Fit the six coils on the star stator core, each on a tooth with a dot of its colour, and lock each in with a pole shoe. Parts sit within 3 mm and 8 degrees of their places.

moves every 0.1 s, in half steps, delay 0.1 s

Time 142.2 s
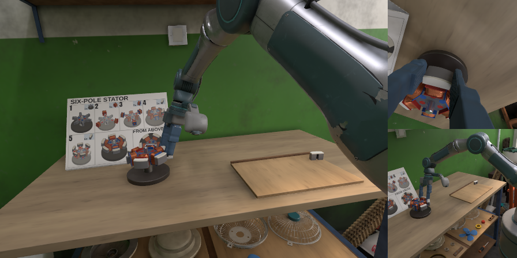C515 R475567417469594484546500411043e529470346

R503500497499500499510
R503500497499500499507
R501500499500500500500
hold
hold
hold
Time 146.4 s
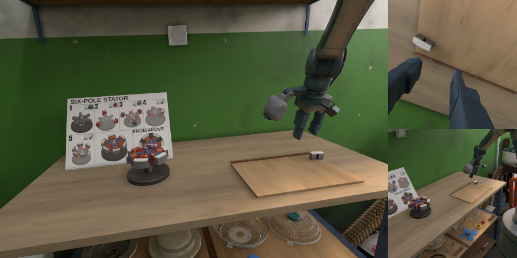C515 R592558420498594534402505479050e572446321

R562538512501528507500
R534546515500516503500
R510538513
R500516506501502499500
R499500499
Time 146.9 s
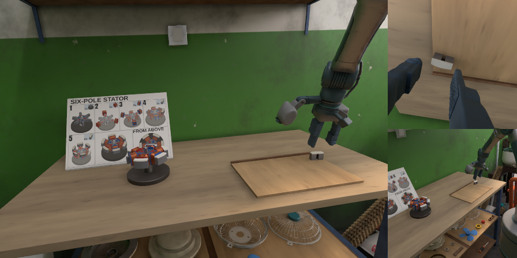C515 R605568423499594534400499499050e579452328

hold
hold
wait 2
R496498499
hold
R496498499
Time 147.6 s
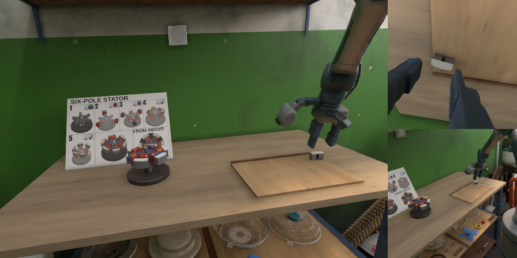C515 R605569423499594534400500499050e579452329

hold
hold
R499512504
R500528508
R498536513
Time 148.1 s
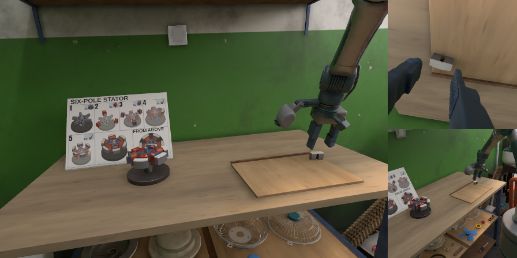C515 R605571424500594534400500499050e579452330

R498534513
R498532510
R498528507
R499514504
R499502501
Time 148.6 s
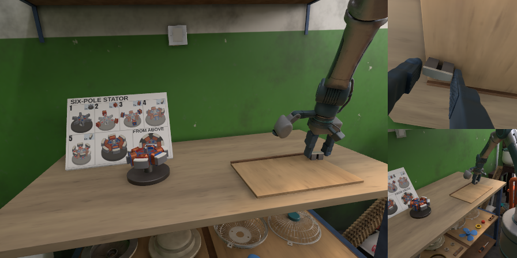C515 R605580427499594534400500499050e581457336

hold
R499496499501500499460
R499498499500500500460
R499498499500500500460
R500498497500500500490
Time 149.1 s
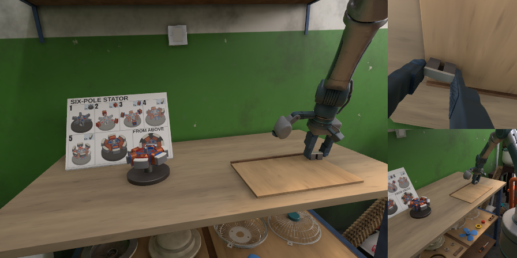C515 R605580428500594534400500499044e581458337

R499494499500500500490
R497478497500500500490
R499458499
R500440497
R500432497
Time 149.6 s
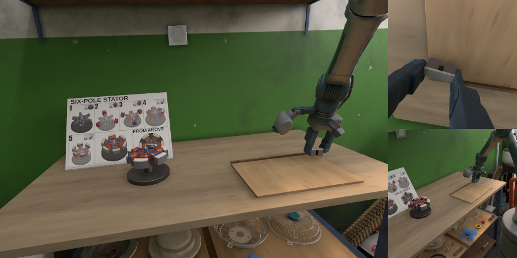C515 R605575428500594534400500499043e580456335

R499438496
R499454499
R499476499
R499490499
hold
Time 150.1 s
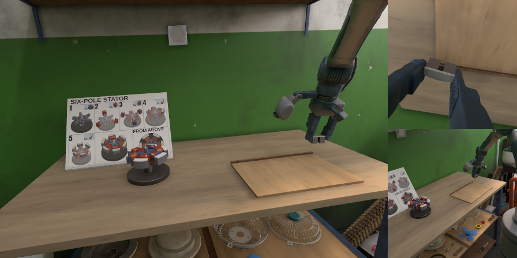C515 R605564427500594534400500499043e579452329

hold
R469494494500490497500
R438490488500478494500
R411488483500470492500
R400488480500466492500
R393488481500464492500
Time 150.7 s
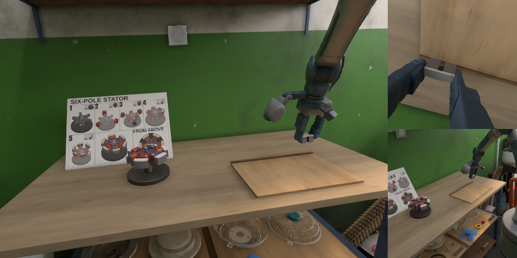C515 R591562425498594534402505483043e574449327

R393486481500464492500
R393488481499464490500
R391486480499464490500
R391488480500464492500
R393488479500464492500
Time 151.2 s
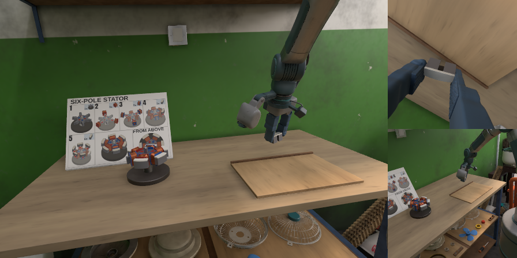C515 R563560421496594533414514452043e563445321

R394488480499464493500
R394486480497462494500
R396486481497462494500
R396488481497464494500
R396488481496464496500
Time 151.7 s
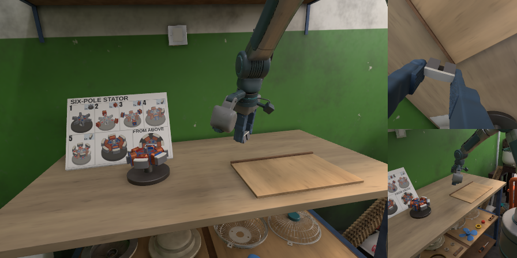C515 R535557416493595530436518425043e554444318

R397488480494464497500
R398488479493464498500
R398490479493464498500
R400490480493464501500
R401488482493464501500
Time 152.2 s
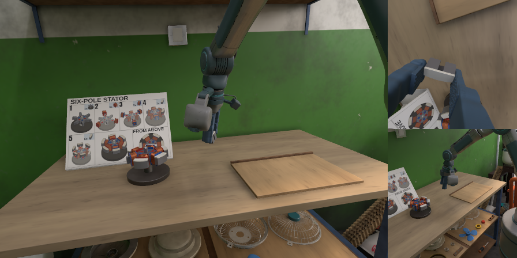C515 R508555412487597521465515408043e545446319

R404488482491464503500
R404488479490464504500
R406488480491464506500
R407488482491466506500
R408490480490466507500
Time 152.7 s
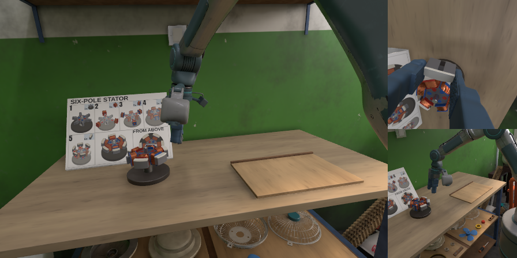C515 R484553407481598509494508401043e535450324

R407490479491466508500
R408488480493466510500
R407486482493466510500
R407488482493466513500
R411494480493468513500
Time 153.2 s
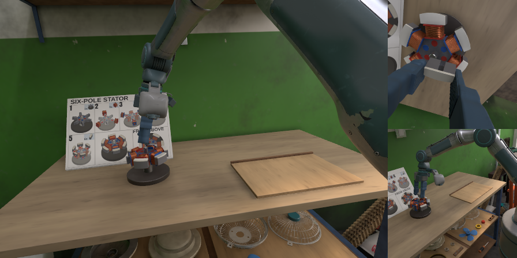C515 R456550402474596493528500404043e524458330

R425514483497472511500
R444532488498480510500
R470542492498490507500
R492536497
R501520499
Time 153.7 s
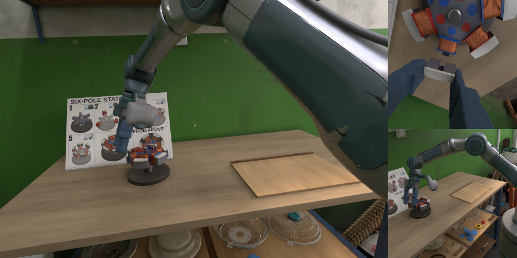C515 R441557399469594484546500411043e515468336

R504504499500500500500
hold
hold
R501498499
hold
R503496497
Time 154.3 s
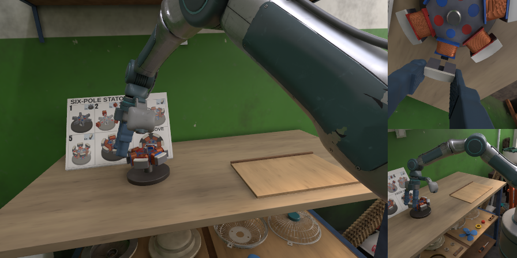C515 R441560399469594484546500411043e514469336

R506496497
hold
hold
hold
R506498500
R508500503500498500500
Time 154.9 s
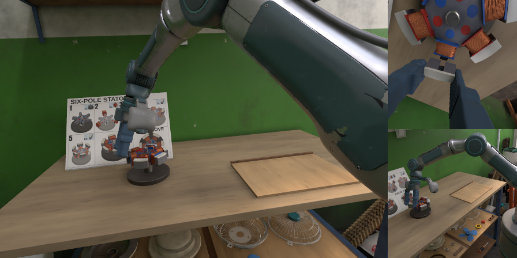C515 R441560399469594484546500411043e515469336

R511500503
R510500502
R507506499
R504512499
R503518500
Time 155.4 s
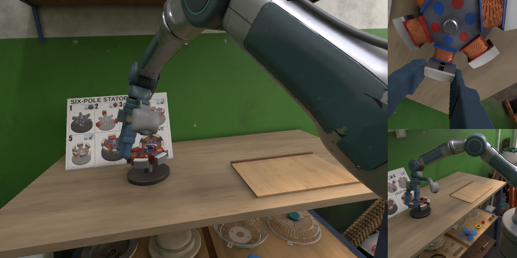C515 R443561400469594483547500411043e515469337

R503522497
R503520497
R503518497
R503510497
hold
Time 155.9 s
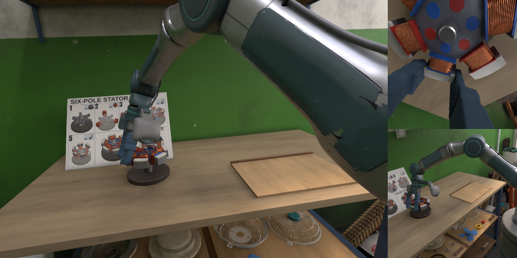C515 R443567400469594484547500411043e514471338

hold
R503500497500498500510
R503500497500498500507
hold
hold
hold
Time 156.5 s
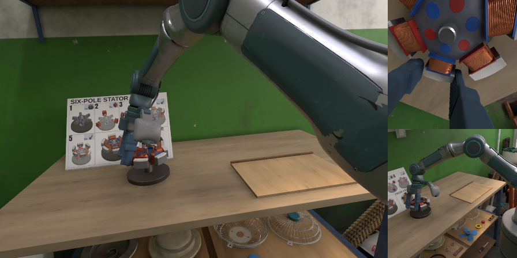C515 R443567400469594483547500412050e514471338

R501496499
R503496497
R503496494
R503480494501502501500
R501456496
R506432500503500500500
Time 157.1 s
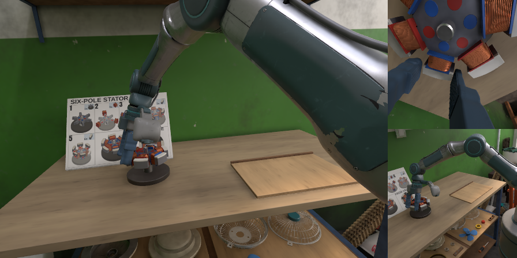C515 R443566400469594484547500412050e515470338

R510416507507500499500
R520418517516502496500
R531436529527504493500
R540454539534506492500
R547460546535506491500
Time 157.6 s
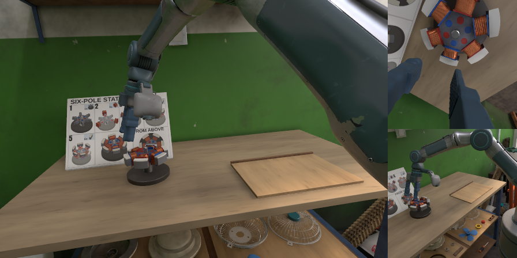C515 R448547404472596498545512412050e519462331

R556454555523502495500
R566448559503500497500
R568448559484498501500
R559454549472496505500
R546462536466496508500
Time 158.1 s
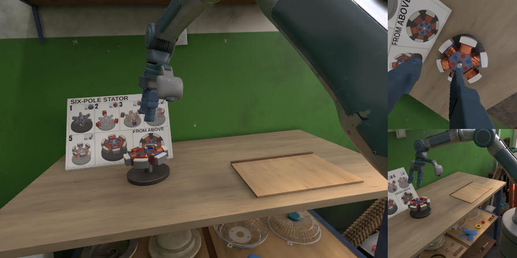C515 R462536418474596506545518412050e526459332

R536470526467496509500
R525480515476496507500
R513490504
hold
hold
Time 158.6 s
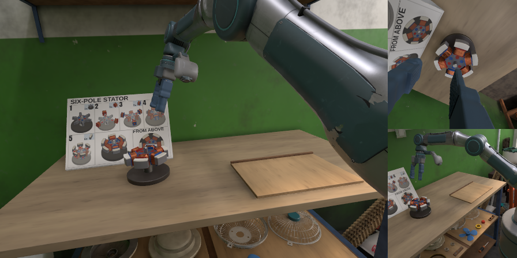C515 R470530425469594484547500412050e528472347

hold
hold
hold
hold
hold
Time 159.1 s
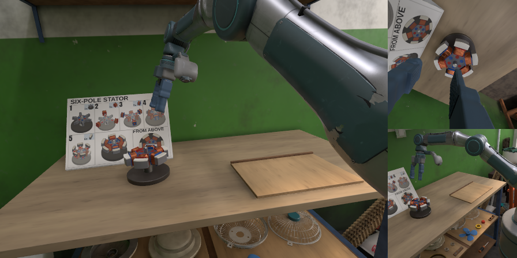C515 R470530424469594484547500412050e528473348

hold
hold
hold
hold
hold
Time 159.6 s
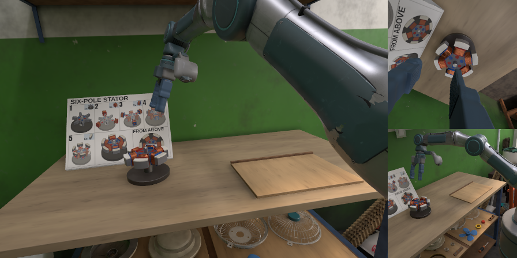C515 R470530424469594484547500412050e528473348

done
